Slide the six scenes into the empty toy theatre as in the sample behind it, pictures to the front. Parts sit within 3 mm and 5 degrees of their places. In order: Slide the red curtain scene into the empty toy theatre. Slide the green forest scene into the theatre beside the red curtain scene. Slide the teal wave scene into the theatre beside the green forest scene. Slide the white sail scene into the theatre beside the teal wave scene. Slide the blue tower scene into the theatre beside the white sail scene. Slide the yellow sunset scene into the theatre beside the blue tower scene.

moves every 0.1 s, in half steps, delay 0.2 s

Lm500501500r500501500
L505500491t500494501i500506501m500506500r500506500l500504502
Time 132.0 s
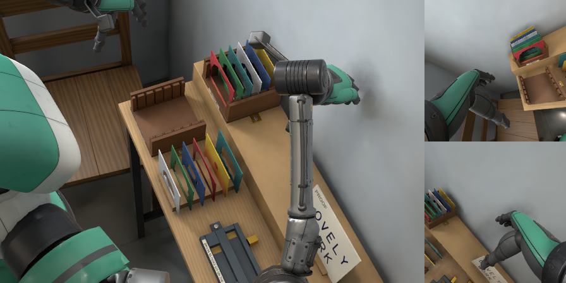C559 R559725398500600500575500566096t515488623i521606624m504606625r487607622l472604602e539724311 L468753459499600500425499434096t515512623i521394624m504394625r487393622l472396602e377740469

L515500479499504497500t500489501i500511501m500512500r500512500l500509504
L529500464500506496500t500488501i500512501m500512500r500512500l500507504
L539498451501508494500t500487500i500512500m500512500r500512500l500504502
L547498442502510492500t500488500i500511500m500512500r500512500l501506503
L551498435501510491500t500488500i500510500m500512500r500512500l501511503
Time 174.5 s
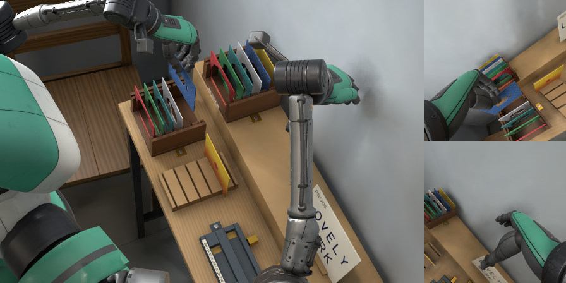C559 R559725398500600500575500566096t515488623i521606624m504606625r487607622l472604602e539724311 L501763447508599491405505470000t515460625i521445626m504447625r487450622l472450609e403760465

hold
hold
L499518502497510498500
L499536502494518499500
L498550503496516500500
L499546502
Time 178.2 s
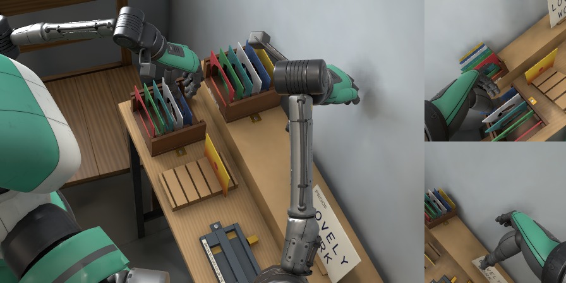C559 R559725398500600500575500566096t515488623i521606624m504606625r487607622l472604602e539724311 L503783443504599486403500477008t515464625i521441626m504441625r487442621l472440609e401767462

L556502396502482501500
L554504400503482499500
L547502416503488499500
L534502436
L518502467500498500500
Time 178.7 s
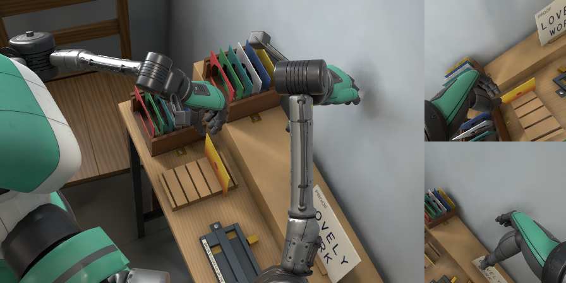C559 R559725398500600500575500566096t515488623i521606624m504606625r487607622l472604602e539724311 L516782418504599489407500463008t515464625i521441626m504441625r487442621l472440609e424769454

hold
L500500500
hold
hold
hold
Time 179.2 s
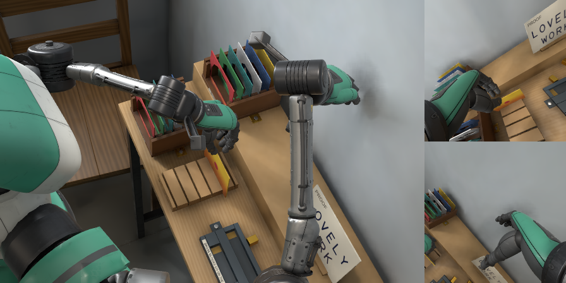C559 R559725398500600500575500566096t515488623i521606624m504606625r487607622l472604602e539724311 L521782409504599490408500460008t515464625i521441626m504441625r487442621l472440609e432769449

L500512500
L499524502
L499530502
L499528502e489506503
L500522500
L502518501
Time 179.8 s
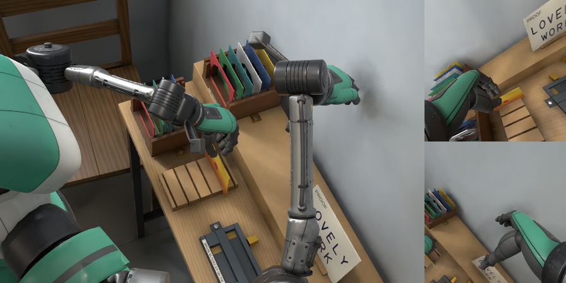C559 R559725398500600500575500566096t515488623i521606624m504606625r487607622l472604602e539724311 L521786409504599489408500461008t515464625i521441626m504441625r487442621l472440609e430771449

hold
L500504500
hold
Lt500494500i500506500m500505500r500504500l500505500
hold
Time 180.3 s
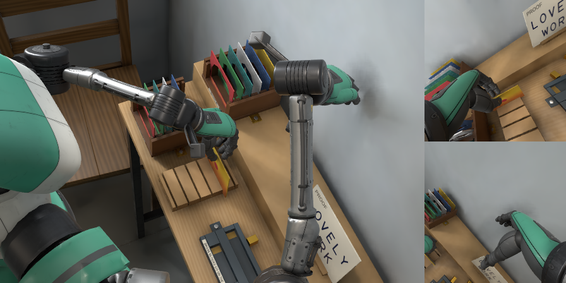C559 R559725398500600500575500566096t515488623i521606624m504606625r487607622l472604602e539724311 L521790409504599490408500461008t515465625i521441626m504441625r487442621l472440609e429772449

Lt500494500i500507500m500505500r501504500l501505500
Lt500497499i500503499m500501500r501506500l501506500
Lt501494498i500503498m501500499r500506500
Lr499500500
Li500502499r500501500
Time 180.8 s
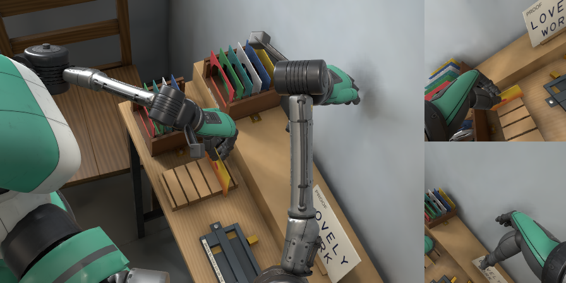C559 R559725398500600500575500566096t515488623i521606624m504606625r487607622l472604602e539724311 L521790409505599490408500461000t515461625i521447626m504446626r488447622l472448609e429772449

Lr501502499
Lr501502499
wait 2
L498476499t500495498
L498452499t500496498i500502499
L497422501t500496499
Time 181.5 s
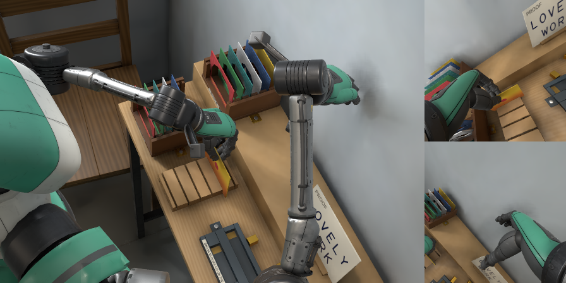C559 R559725398500600500575500566096t515488623i521606624m504606625r487607622l472604602e539724311 L521790409504599490408500461000t515460625i521447625m504445625r487447622l473449609e429772449

L497408505
L489400522t500497499
L482408541
L470434568501504498500e474470535
L463460587501506498500e445484544
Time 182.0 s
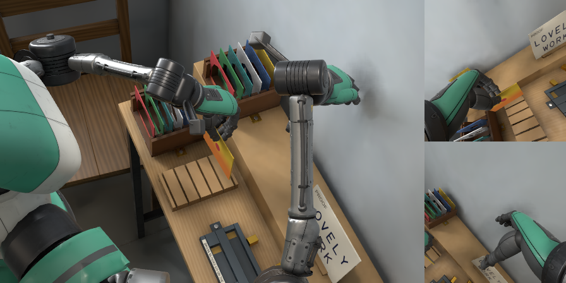C559 R559725398500600500575500566096t515488623i521606624m504606625r487607622l472604602e539724311 L520769412505599490408500461000t515460625i521446625m505446625r488448622l473449609e434765450

L459484602502508497500
L461496603500510496500
L463506599502510497500
L464504593502508497500
L472502577
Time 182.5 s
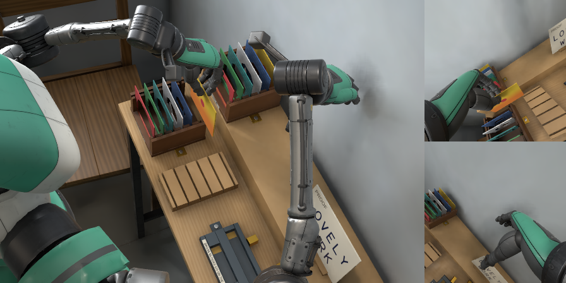C559 R559725398500600500575500566096t515488623i521606624m504606625r487607622l472604602e539724311 L511762435507599490406503467000t515461624i521446625m505446625r488448622l473449609e421761459

L479502557501502498500
L488500530
hold
hold
hold
